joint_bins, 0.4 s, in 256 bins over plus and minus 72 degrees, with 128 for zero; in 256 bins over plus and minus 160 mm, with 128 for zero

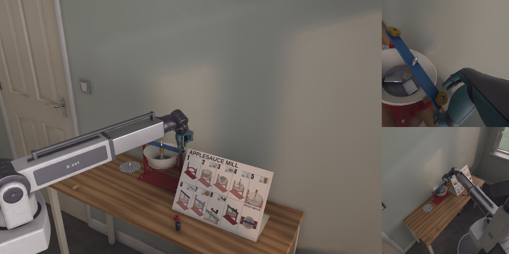R joints -4 94 215 25 -65 -45, 812 139 240, 1 -1 -100, 72 69 0, 56, tips 15 12 122, 24 83 123, 7 83 123, -9 31 78, -18 32 70. Torso joints 697. Base. Camera 51 -1058 995, 51 75 -41, 83 -56 1

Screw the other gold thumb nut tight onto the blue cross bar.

128 128 128 129 128 128 138 128 132 128 128 124 128 128 125 128 128 128 128 128 128 128 128 128 128 128
